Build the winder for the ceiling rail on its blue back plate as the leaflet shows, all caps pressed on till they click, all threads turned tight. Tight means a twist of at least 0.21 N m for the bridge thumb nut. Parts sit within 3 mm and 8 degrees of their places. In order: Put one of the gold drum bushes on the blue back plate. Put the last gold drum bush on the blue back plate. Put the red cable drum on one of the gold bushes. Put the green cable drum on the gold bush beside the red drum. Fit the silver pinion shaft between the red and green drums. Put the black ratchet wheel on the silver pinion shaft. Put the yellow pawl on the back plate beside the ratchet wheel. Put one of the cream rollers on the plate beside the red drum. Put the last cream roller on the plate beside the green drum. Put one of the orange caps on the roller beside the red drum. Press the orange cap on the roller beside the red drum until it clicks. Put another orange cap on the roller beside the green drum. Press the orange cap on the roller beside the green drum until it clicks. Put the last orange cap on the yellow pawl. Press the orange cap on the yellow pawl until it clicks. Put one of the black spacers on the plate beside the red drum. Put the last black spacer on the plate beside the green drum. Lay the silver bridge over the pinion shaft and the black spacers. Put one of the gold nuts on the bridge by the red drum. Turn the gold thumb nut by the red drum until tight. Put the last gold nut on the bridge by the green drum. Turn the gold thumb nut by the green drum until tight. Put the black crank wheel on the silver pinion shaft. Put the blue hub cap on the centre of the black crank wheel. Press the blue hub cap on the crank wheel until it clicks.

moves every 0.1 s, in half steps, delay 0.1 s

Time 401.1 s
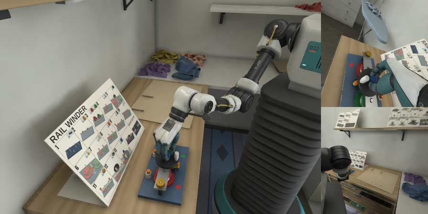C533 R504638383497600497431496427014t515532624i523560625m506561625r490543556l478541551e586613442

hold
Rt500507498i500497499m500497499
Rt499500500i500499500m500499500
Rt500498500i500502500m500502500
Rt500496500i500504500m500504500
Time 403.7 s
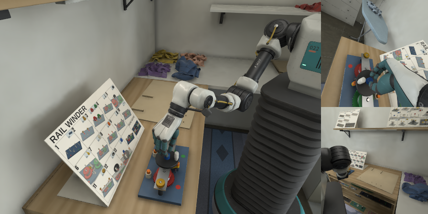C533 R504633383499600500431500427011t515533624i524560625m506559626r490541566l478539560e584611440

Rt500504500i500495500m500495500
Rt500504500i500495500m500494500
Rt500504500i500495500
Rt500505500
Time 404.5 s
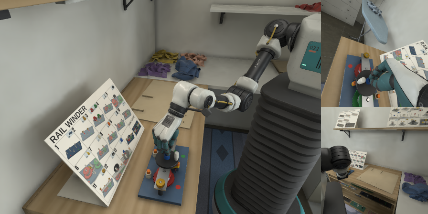C533 R504633383499600500431500427000t515542624i524551625m506550625r490541565l479539559e584611440

R502498500t500503499i499498499m500499499r500500497
R502502500t500501500r500500497l500500498
R502510500r500500497l500500498
R504516501r500501498l500500498
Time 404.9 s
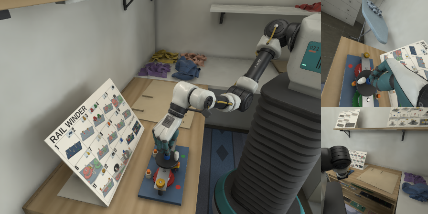C533 R504634383499600500431499427000t515542624i523550625m506550625r490541561l479540556e584611441

R504522501t501508497i499496498m500496498
R502524502t502518493i498491497m499492496
Rt503527487i496486494m498488493r499501499l500501499
Ri496487494r499501498l500501498
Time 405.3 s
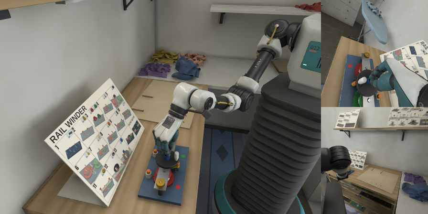C533 R504634383498600499431498427000t515543624i523549625m506549624r490541560l479540554e584611441

Rr500501498
Rt504525488m497490494r500501498l500501498
R504510501t504526487i500486494m497489494r500501498
R504488499
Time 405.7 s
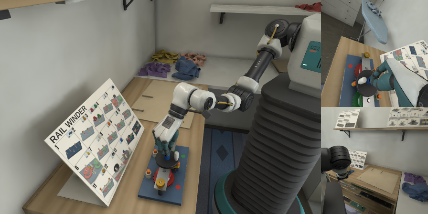C533 R504634383498600499431498427000t515543624i520550625m507548624r490542557l478541552e584611441

R504466499t503522489i499488494m499492495r499500500
R504446499t502506496i500500498m500503498r500498504l500500502
R506452501t501489501i501511501m501514501r501496505l501499504
R504472501t500483502i501514501m502516502r500499505l501498505
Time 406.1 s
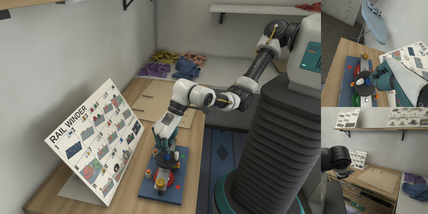C533 R504628383499600500431499427000t515545622i523552625m504550623r490541559l478542552e583609439

Ri501512500m501513502r500500503
Ri500506500m501506501r500500502
R502498500t500497500r500500502l500500502
Rr500500502
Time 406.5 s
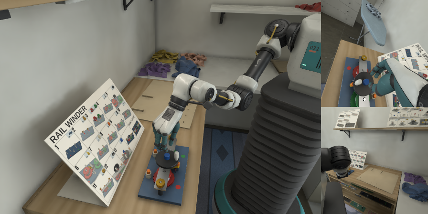C533 R504626383499600500431500427021t515529624i524565626m506565625r490540563l479540557e582609439

R504494499t500495500i500504500m500505500r500500502l500500502
R504476499t500483500i500516499m500517500r500500502
R504454499t500472500i500527499m500527500l500499501
R502426500500500498500t501470500i500530500m500533500
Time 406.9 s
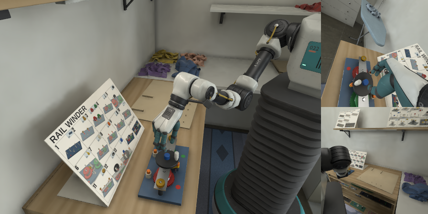C533 R504622383499600500431499427055t515512625i524582626m506582626r490540566l478540559e581607438

R504408501t501477499i500521500m500524500
R515412505t500486498
R531432513i500505498m500504499
R555460520i500503499
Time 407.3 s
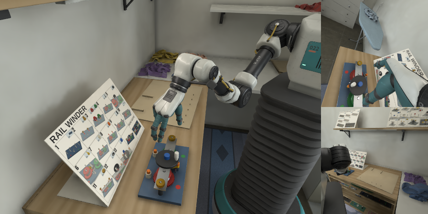C533 R506607384500600500431500427096t515489623i524603625m506606626r490540566l478539559e578602436

R572482527
R568496526
R550496519
R526498509
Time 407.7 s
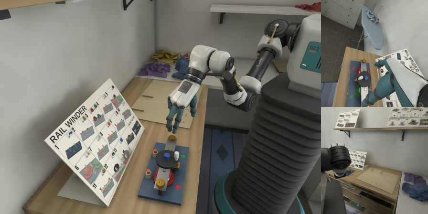C533 R518603389500600500431499427096t515488623i524605624m506607625r490540566l478539559e584607435

hold
hold
hold
hold
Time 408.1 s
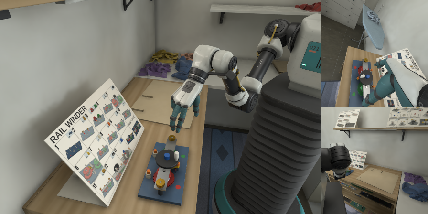C533 R520604390500600500431500427096t515488623i524606624m506607625r490540566l478539559e586609435

hold
hold
hold
hold
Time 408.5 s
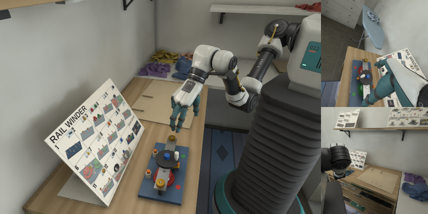C533 R520604390500600500431500427096t515488623i524606624m506607625r490540566l478539559e586609435

hold
hold
hold
hold
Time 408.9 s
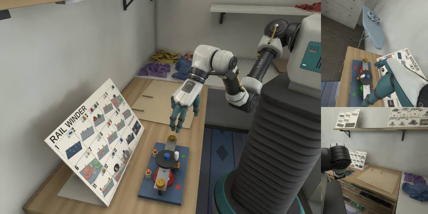C533 R520604390500600500431500427096t515488623i524606624m506607625r490540566l478539559e586609435

done
